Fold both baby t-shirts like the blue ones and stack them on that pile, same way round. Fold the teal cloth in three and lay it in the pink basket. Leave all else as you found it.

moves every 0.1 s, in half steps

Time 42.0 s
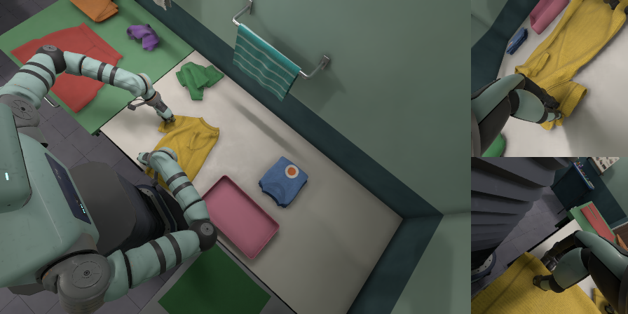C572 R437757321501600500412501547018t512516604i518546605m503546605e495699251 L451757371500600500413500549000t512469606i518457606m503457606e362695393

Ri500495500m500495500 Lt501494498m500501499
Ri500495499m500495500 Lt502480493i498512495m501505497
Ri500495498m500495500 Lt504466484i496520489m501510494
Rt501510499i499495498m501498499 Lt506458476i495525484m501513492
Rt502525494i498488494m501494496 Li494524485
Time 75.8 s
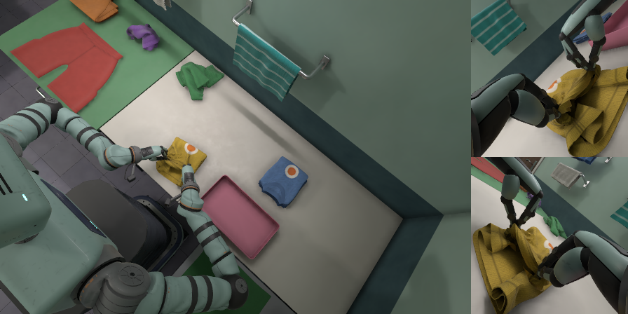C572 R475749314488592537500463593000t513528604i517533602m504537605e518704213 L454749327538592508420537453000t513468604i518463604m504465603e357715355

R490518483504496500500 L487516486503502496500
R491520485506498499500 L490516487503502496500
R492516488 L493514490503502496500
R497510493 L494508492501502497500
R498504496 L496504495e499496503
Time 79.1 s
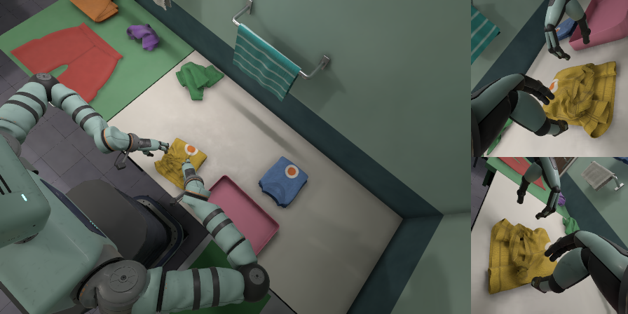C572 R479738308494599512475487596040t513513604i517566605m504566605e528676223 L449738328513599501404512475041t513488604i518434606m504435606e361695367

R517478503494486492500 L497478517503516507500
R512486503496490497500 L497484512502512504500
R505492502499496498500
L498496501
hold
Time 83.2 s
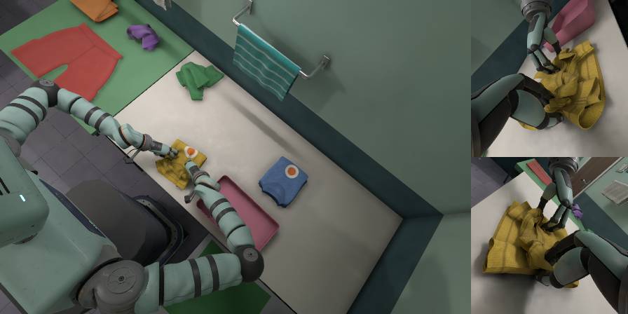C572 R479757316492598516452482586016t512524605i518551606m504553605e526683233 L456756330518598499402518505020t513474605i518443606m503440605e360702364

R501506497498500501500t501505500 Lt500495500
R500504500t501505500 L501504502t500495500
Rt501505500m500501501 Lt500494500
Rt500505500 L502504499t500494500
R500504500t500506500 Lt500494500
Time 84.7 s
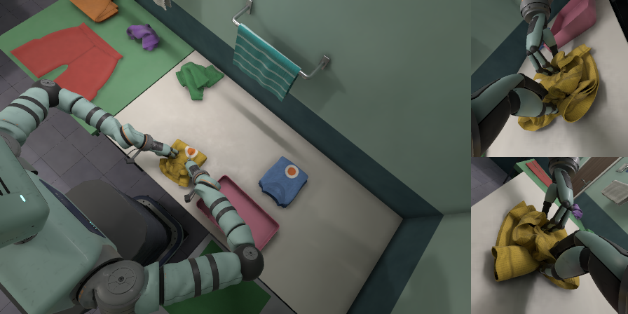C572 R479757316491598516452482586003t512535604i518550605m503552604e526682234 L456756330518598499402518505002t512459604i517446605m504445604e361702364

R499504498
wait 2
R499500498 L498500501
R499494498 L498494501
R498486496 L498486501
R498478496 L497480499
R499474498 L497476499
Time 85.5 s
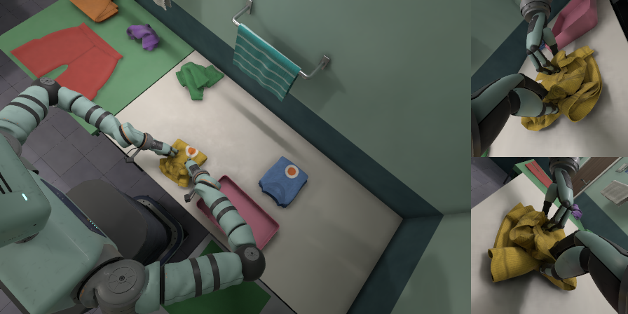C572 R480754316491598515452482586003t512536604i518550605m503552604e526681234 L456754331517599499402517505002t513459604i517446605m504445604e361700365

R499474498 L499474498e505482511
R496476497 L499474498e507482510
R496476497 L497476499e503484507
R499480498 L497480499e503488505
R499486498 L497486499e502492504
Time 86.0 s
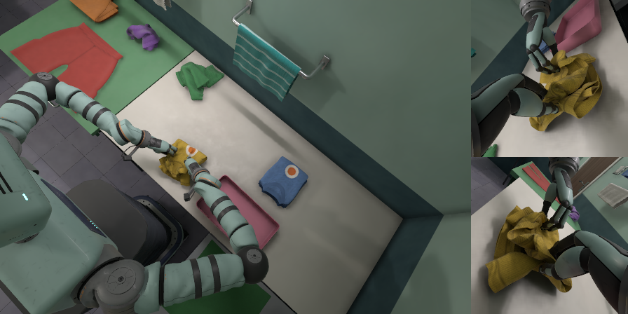C572 R480748316492598515452482586003t512536604i518550605m503552604e527676233 L456748331517599499402517505002t513459604i517446605m504445604e362696367

Le503496501
hold
L499498498
hold
hold
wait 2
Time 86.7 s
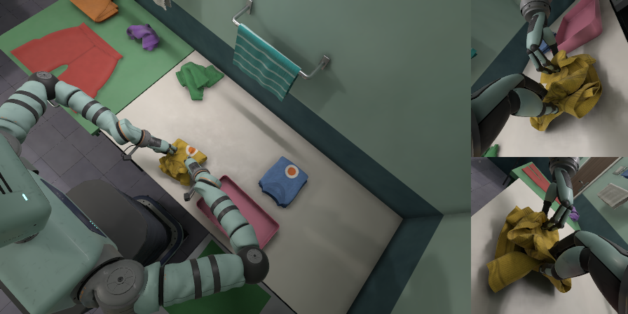C572 R480748316491598515452483586003t512536604i518550605m503552604e527676233 L456748331517599499402517505002t513459604i517446605m504445604e362696367

R500486500 L500486500
R501474502 L502474504501500497500
R504464503503500501500 L501464506
R504456505 L501458506499500498500
R504454505 L503454507499500498500
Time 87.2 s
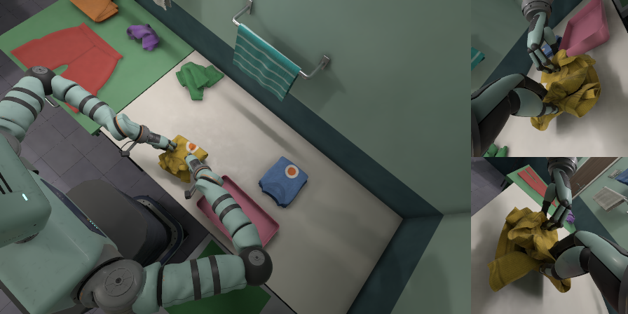C572 R481739317491598516452481586003t512536604i518550605m503552604e528670233 L457739332519598499402519505002t513459604i517446605m504445604e361691369

R506454504503500501500 L503452507
R507452506 L502452508501500497500
R505454506 L502456508
R502464504503500501500 L501464506499500498500
R501474502 L500474504
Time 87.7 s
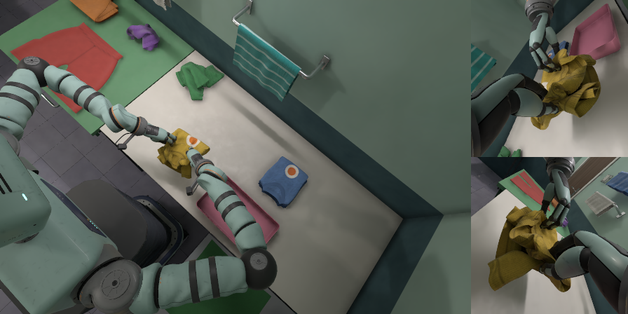C572 R483728319490598518452479585003t512536604i518550605m503552604e528660232 L458728335521598499402521505002t513459604i517446605m504445604e361683372

R500486500 L500486500
hold
hold
hold
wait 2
R496498497
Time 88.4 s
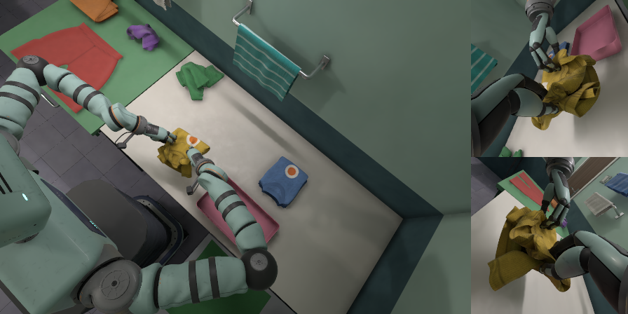C572 R483728319490598519452479585003t512536604i518550605m503552604e528659232 L458728335520598499402521505002t513459604i517446605m504445604e361682372

hold
hold
hold
B501499498
B506495487
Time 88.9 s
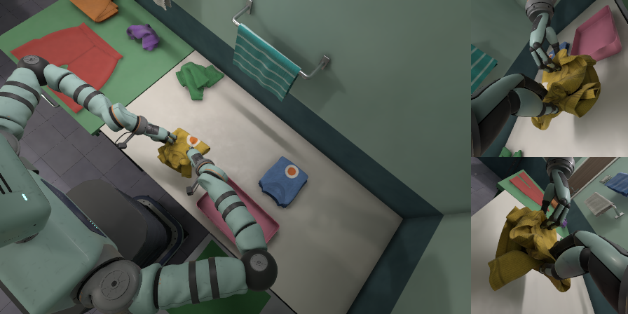C572 R483727319490598519453479586003t512536604i518550605m503552604e529659232 L459727334521598499402521506002t513459604i517446605m504445604e362682372

B513489470
B519484454
B523480444
B525478441
B524479444
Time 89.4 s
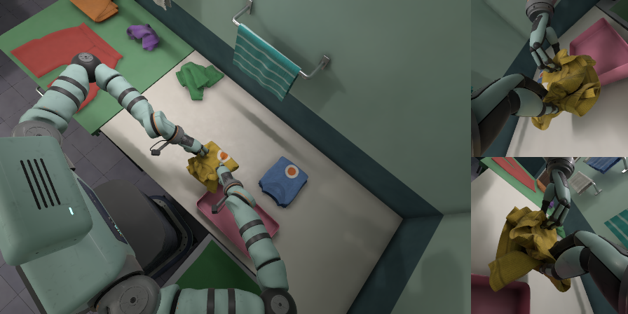C572 R512728302494598520470479593003t512536604i518550605m503552604e538659211 L491728323520598495405520524002t513459604i517446605m504445604e398682378

B520483453
B513488469
B505495487
hold
hold
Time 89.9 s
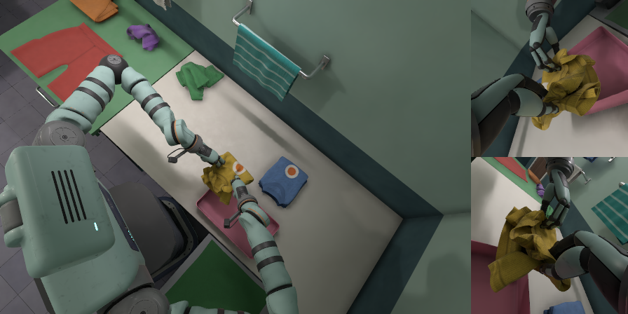C572 R522728293495598521478479595003t512536604i518550605m503552605e542659197 L502727315519598493407520532002t513459604i517446605m504445604e419682378

hold
hold
hold
hold
hold
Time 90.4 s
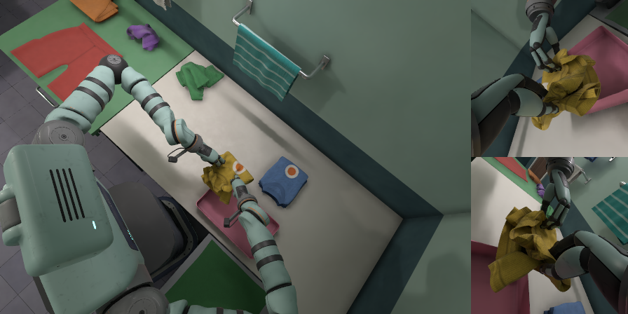C572 R522728294495598521477479595003t512536604i518550605m503552605e541659198 L502728316519598493407520531002t513459604i517446605m504445604e419682378

hold
hold
hold
hold
R510498498 L510498498
R523498498502500499500 L522498496501500497500
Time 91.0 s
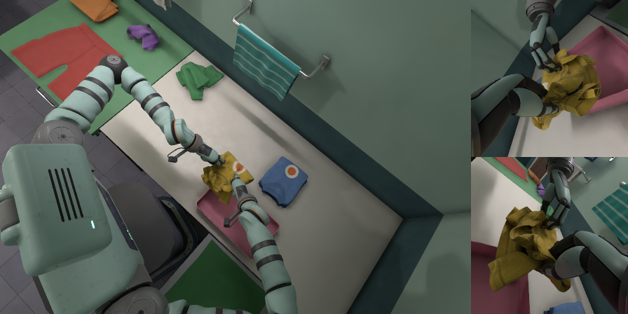C572 R522728294495598521477479595003t512536604i518550605m503552605e541659198 L503728316519598493407521531002t513459604i517446605m504445604e420682378

R535500499503498496500 L536498496503498496500
R546500498503498496500 L545500497
R549500497504498498500 L547500496503498496500
R549500497504498498500 L547500496
R547500496504498498500 L546500494503498496500
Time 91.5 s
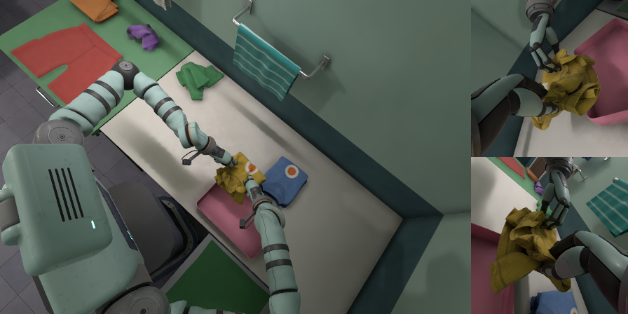C572 R534729294496597523476477594003t512536604i518550605m503552605e541663195 L514728315522598495407522531002t513459604i517446605m504445604e429684374

R547500498503498496500 L546500494502498495500
R547500498503500496500 L547498496502498495500
R547500498505500497500 L546498498503498496500
R549500497505498497500 L546500498503496496500
R549500497503498496500 L547500496502496495500
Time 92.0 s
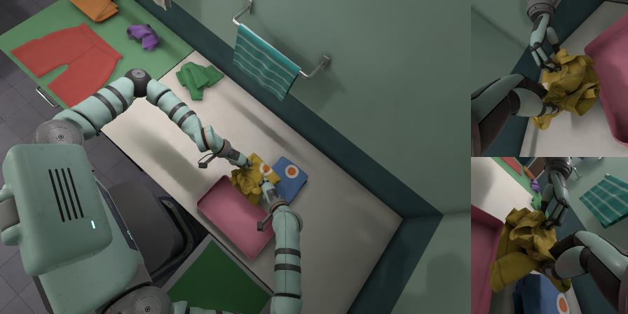C572 R549729293498596527473474593003t512536604i518550605m503552605e540672193 L529729314525597498407524529002t513459604i517446605m504445604e439686368

R548500499 L547500496502498495500
R548500499503500496500e501516517 L545498497503498496500
R547500498505498496500e500518518 L545498497503498496500
R547498498e499520522 L545500497502498495500
R547500498503500496500e501520526 L545500497502498495500
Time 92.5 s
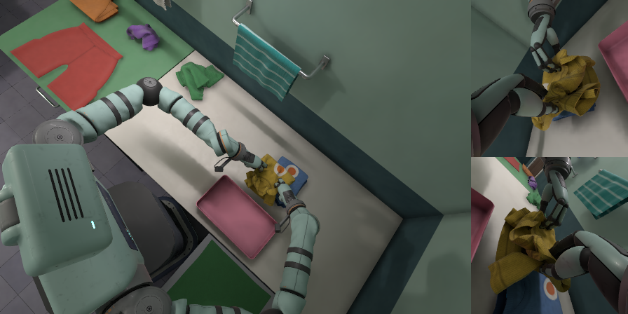C572 R562730293499596529471472592003t512536604i518550605m503553605e540677197 L541730313528596500408526528002t513459604i517446605m504445604e448687361

R548500499503500496500e500526529 L545500497503498496500
R548498499503498496500e498530534 L547498496503498496500
R548498499504498498500e496530539 L547498496503498496500
R548500499504500498500e496528544 L545500497502498495500
R546500498503500496500e496522548 L543500497502498495500
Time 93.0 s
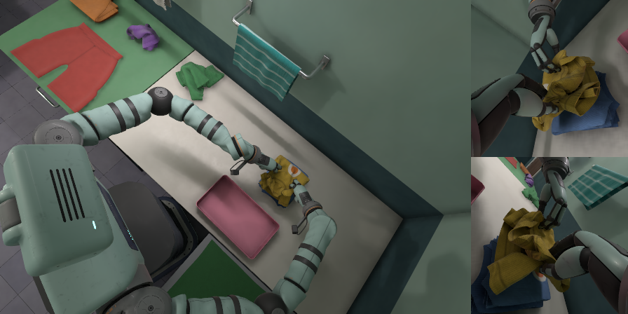C572 R578731293500595532470470590003t512536604i518550605m503553605e539684205 L557731312531595503408529527002t513459604i517446605m504445604e457686353

R535498499503500496500e494514545 L532498498503498496500
R522496499e496508537 L520496500
R508496498e498504523 L509496500501498497500
Re500502513
hold
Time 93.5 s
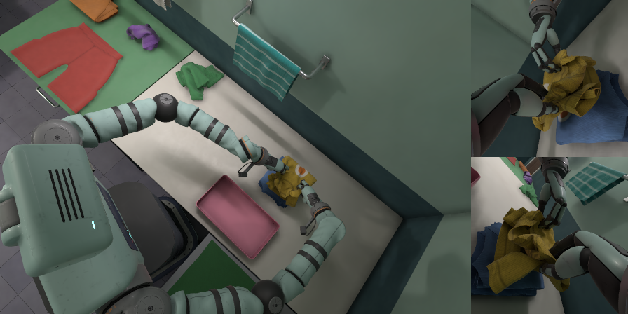C572 R585731292501594533469469590003t512536604i518550605m503553605e538686211 L563731312532595505408530526002t513459604i517446605m504445604e461686348

hold
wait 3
R496494500 L494496501
hold
hold
hold
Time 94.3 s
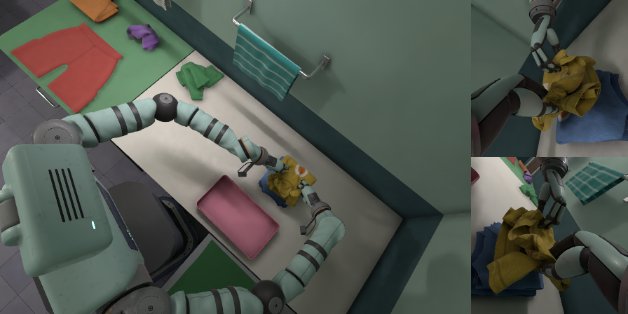C572 R585731292502594533469469590003t512536604i518550605m503553605e538686211 L562731312533594505408530526002t513459604i517446605m504445604e461686348

R496502500e499516512 L497502499e503512496
R496520502500498500500e495550513 L497520499498500501500e501546497
R496538502e497580512 L496538502e499580498
R498548501498500501500e498590510 L499548503e499594498
R498546501e499584507 L498546501e500590496
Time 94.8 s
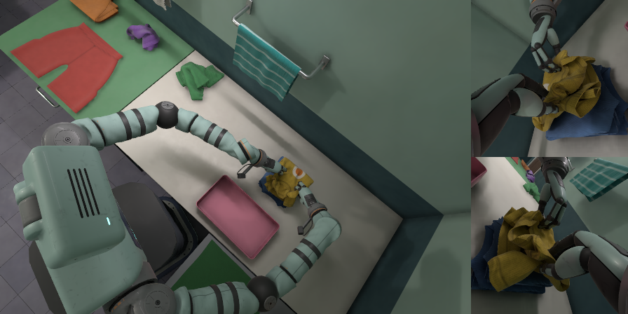C572 R584740293501595533469469590003t512536604i518550605m503553605e538701213 L562740312532595504408530526002t513459604i517446605m504445604e460701348

R497534499e502576504 L496536500e501584497
R495516498502500499500e505566497 L496518500502500499500e504574500
R495500498e503540501 L496500500e504550494
R496492500502500499500e500512509 L497492499
L497492499501500497500
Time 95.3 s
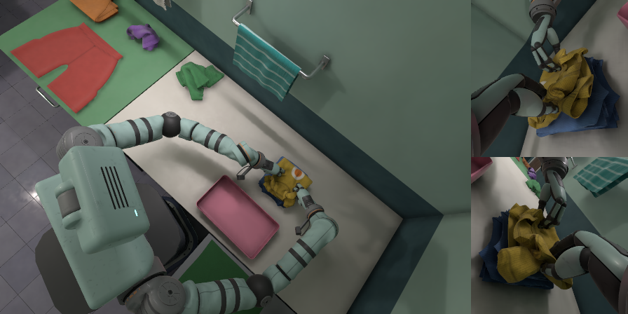C572 R585745292501594533469469590003t512536604i518550605m503553605e538716211 L563745312532595504408530526002t513459604i517446605m504445604e460717348

R496498500
hold
hold
hold
R498500501497500499500 L496500502499500503500
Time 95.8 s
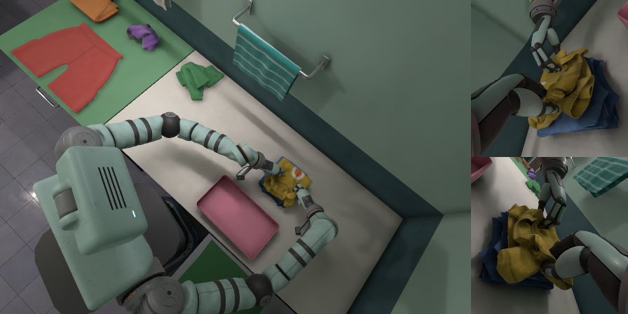C572 R585745293501594534469468590003t512536604i518550605m503553605e538715212 L562745312533594505408530526002t513459604i517446605m504445604e460717347

R498502501495502498500 L496504502498500505500
R499506503493502499500 L497508504498500505500
R502508504492502502500 L498510505499500507500
R504510503492502502500 L499512507500500509500
R504512503491502500500 L499514507498500510500
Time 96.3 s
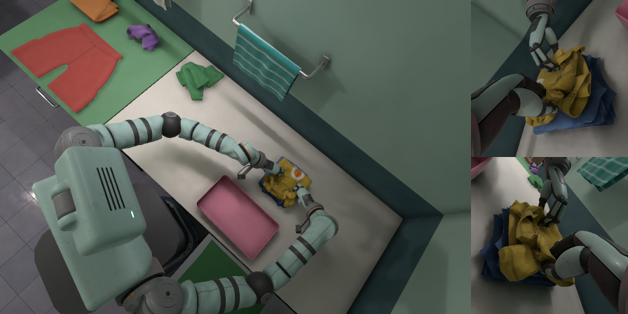C572 R585747293501596528470474592003t512536604i518550605m503553605e538714214 L562747313527596503407526526002t513459604i517446605m504445604e461715347

R504518505489504501500 L498518510498500510500
R507522506489504501500 L499524512498500510500
R507524506491502500500 L501526513500498509500
R509526505491502500500 L501528513500498509500
hold
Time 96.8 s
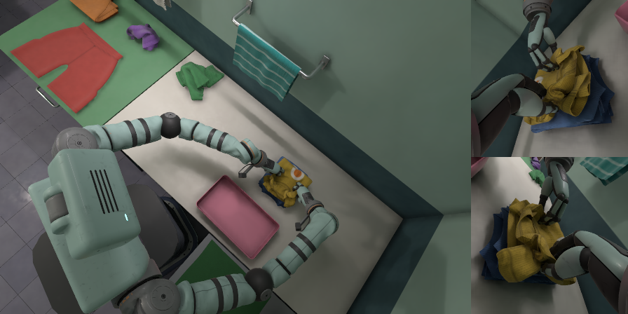C572 R585747293501598522472479594003t512535604i519549605m503552605e539711218 L562747313523597500406522525002t513458604i517445606m504445604e463714346

R508528503
L501528511503498507500
hold
hold
hold
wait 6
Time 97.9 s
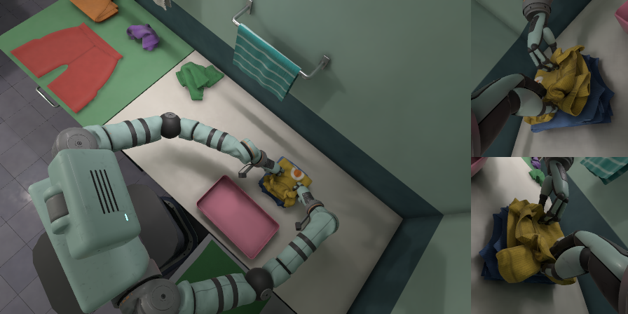C572 R585747293501598522473479594003t512535604i519549605m503552605e539712218 L562747313523597501406522525002t513458604i517444606m504444604e463714346

L501528513
hold
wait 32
R507520501 L501522511
R506514499 L500516509
R504508500 L500510509
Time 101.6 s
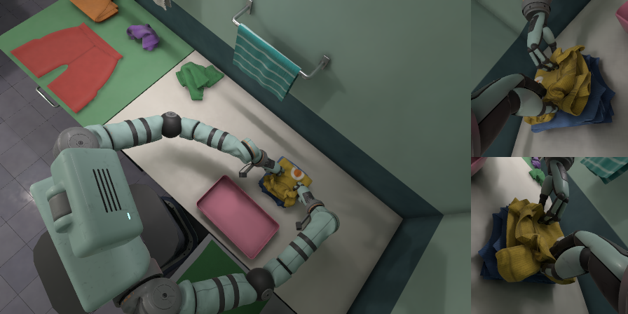C572 R586747293501598521473480594003t512535604i518549605m503553605e539712217 L562747313522597501406521525002t513458604i517445606m504444604e463714346

R502504499 L497504508
R502502499 L496504506
hold
hold
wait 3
L498506505501500502500
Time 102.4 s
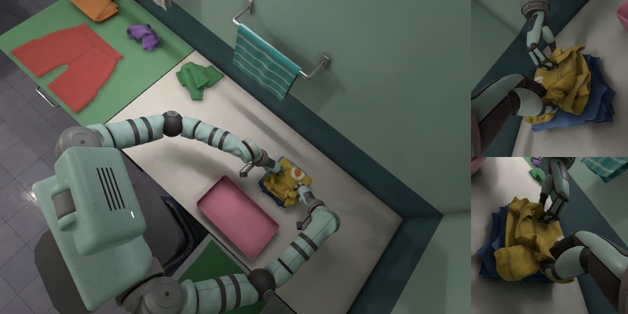C572 R586746293501598520473481594003t512535604i518550605m503553605e540711216 L562746314521598501405520525002t513458604i517445606m504444604e463713347

hold
Rt506534479i498476488 L495506504t505467479
R499504498t504524486i498483492m500494497 L494506505t503478487i500520492m500506498
R500504496497500499500t502501498i499500499m500504500 L494506505t501503498i500504498m500497500
R501502493t502481500i501514500m500512500 L492504506500500504500t499524501i500492500m500491501
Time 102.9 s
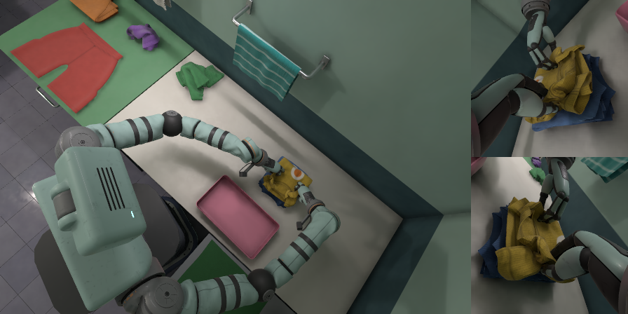C572 R586746293501598520473481594004t510535604i515550605m503553605e540711216 L562746314521598501405520525002t514459604i518445605m504444604e462713347

R501500493497500499500t503477501i504516501m500513501 L491504504t499529500i499489500m500490501
R499500494t502475500i503516500m500512501 L491502504502500504500t499528500i499489500m500491501
R498500496498500501500t500488500i502512500m500508501 L493500503t500513500i500491500m500493501
R498498496t500497500i502508499m501505500 L492500502499500503500t500504500
R497498495497500499500i501505500 L492500502499500503500i500496500m499497501
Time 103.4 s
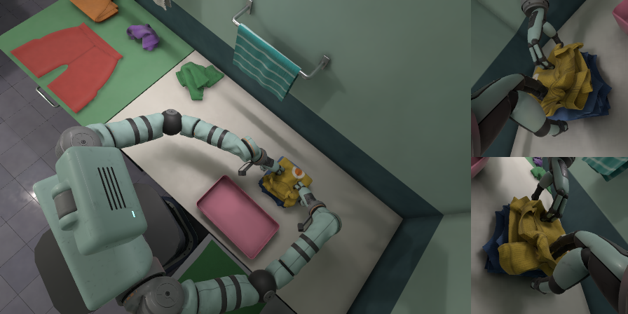C572 R587747291501598518473483595045t513511604i519570605m503569605e540711215 L560746315518598501405517525044t513488604i518432605m504432605e462713348

R499498494t500502500i499500500 L492498502t500499500
R499496494498500501500i499496501m500499500 L492498502501500502500i500499500m499500500
R497496495496500502500i499495500 L492498502m500501500
R497498495i499496500m500497500 L492498502499500503500i500502500m500502500
R497498495497500499500i499497500m500497500 L492498502i500503500
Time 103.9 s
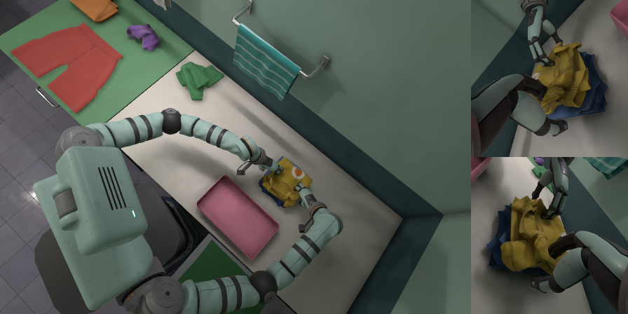C572 R587746290501599516473485595043t513513604i518567605m504569605e540710215 L558746315516599501405516525044t513487604i518430605m503432606e461713349

R497496495i499497500m499497500 L492498502501500502500m501502500
R499496494m499497500 L492498502501500502500i500504500m501502500
R499496494497500499500i500498500 L490498502499500503500m501503500
R500498491m500498500 L488498503499500503500i500503500
R503498488497500499500m500498500 L484498503500498504500
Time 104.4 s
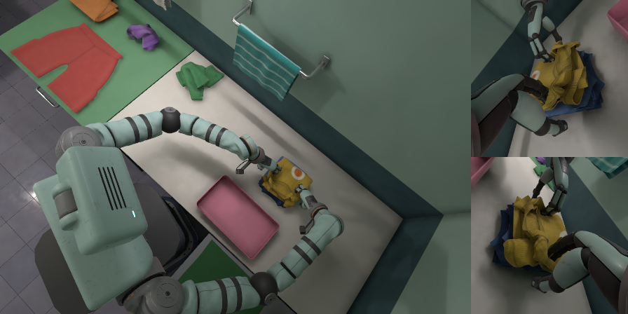C572 R588746288502599514472487595040t513513604i517565605m503566605e540710214 L557746316515599501404514525041t513487604i518434605m504434606e460713350

R506496480496502502500 L477498507i500502500m500502499
R508494474495504503500 L470496507500496504500i500502500m499501499
R506492475495506503500 L470492507498494505500
R506488475495508503500m500501500 L472488506495492504500
R505482478495512504500i501500500 L475482507495492504500i500499500m500499500
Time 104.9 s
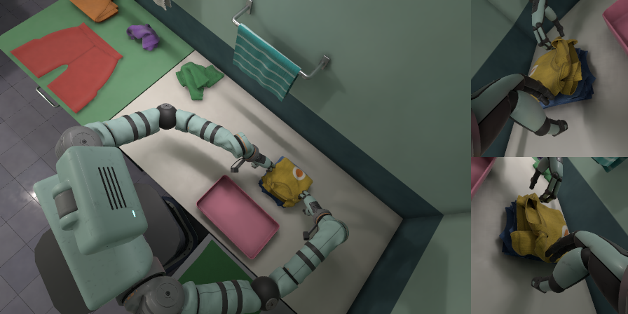C572 R591745281500599510477490597039t513513604i517565605m503565605e541708210 L550745318510599500403510520039t513487604i517436605m503435605e456714354

R503476483497512504500i500501500 L478476506495490504500
R499472487496514502500i500501500 L485472501497488504500
R493470494496516500500 L491470495500488504500
R492468497496514500500 L495468494500486504500
R493468499496514500500 L497468495500486504500
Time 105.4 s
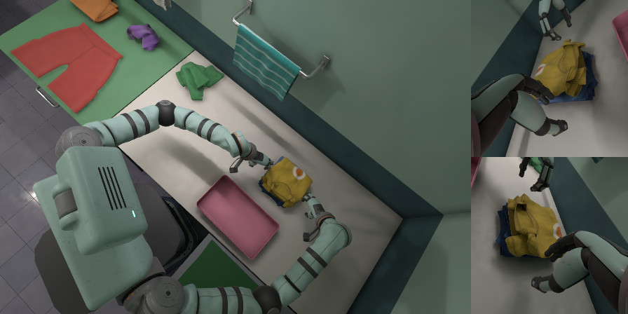C572 R591739278500600507489493599040t513513604i518565605m503566605e542705204 L547739318507600499401507510040t513487604i518435605m503435605e457711356

R492468502496514500500 L497468495501486506500
R490468502494512501500 L499468494501486506500
R488468503494510501500 L503470492501488506500
R489468505496510500500 L506470493500488504500
R492474506496508500500 L504474494500490504500
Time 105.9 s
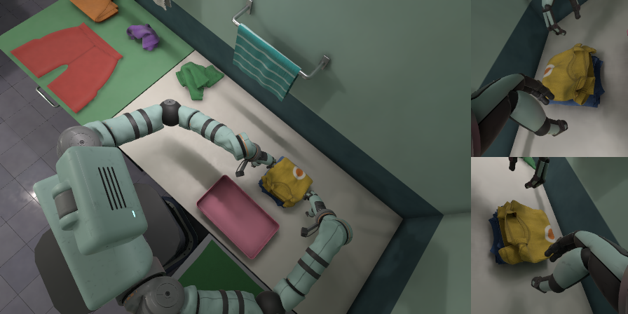C572 R589730279500600501502499600040t513513604i518565605m503566605e543701202 L548730316501600500400501496040t513487604i518435605m503435605e462705353

R492482506497506499500 L502482495499492503500
hold
R496494500
hold
hold
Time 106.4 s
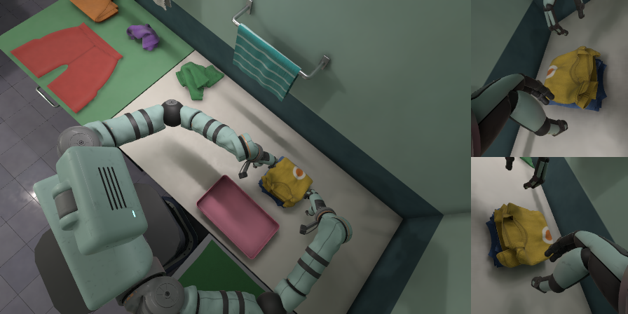C572 R588728279500600500505500600040t513513604i518565605m503566605e543700202 L548728315500600499400500493040t513487604i518435605m503435605e464703352

R496498506500502500500t500502500i500498500m500498500 L504496498500498500500t500498500i500502500m500502500
R493498514500504500500t500505500i500495500m500495500 L511496495t500495500i500505500m500504500
R492498521500508500500 L519498493500496500500m500504500
R491498524500510500500t500504500i500495500m500495500 L525500493500494500500t500495500i500505500m500504500
R490500527500510500500t500504500i500495500m500495500 L527502492500492500500t500496500i500505500m500504500
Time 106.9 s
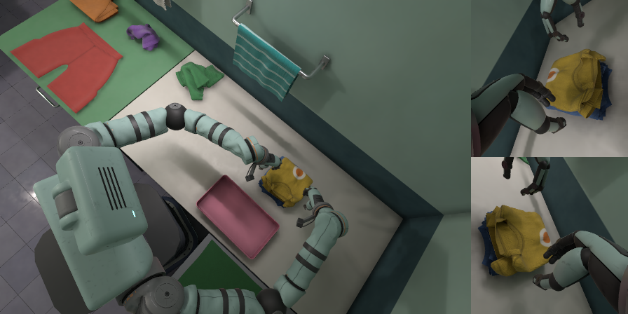C572 R587728284500600500512500599029t513518604i518560605m503560605e544700204 L554729313499600499401499489030t513482604i517440605m503439605e467702348

R490502527500510500500t500504500i500495500m500495500 L524504491500492500500t500496500i500505500m500504500
R490504525499508498500t500504500i500495500m500495500 L524504491501494497500t500496500i500505500m500504500
R490506525499508498500t500504500i500495500m500495500 L524506491501494497500t500496500i500505500m500504500
R491508524500508500500t500504500i500495500m500495500 L523510492500494500500t500496500i500505500m500504500
R492510521500508500500t500504500i500495500m500495500 L520512491500494500500t500496500i500505500m500504500
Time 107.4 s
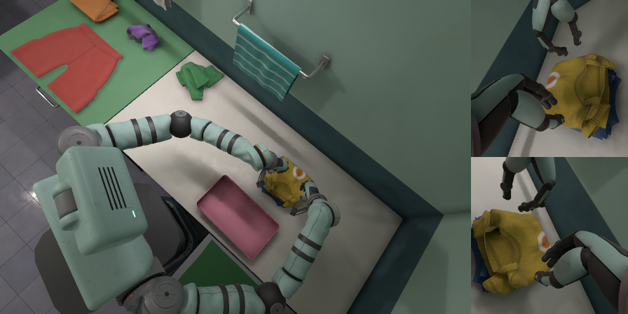C572 R586731291500600500520500598016t513523605i518552605m503552605e544701208 L561732311499600499402499482018t513477605i517448605m503445605e472700341

R491516519500506500500t500504500i500495500m500495500 L516518492t500496500i500505500m500504500
R492520515500504500500t500505500i500496500 L511522495t500495500i500504500m500504500
R494524507t500505500 L503524496499498498500t500495500m500504500
R495526503t500505500 L499524498t500495500m500504500
R495526503t500507498i500495498m500497499 L496524497t500492497i500506498m500502499
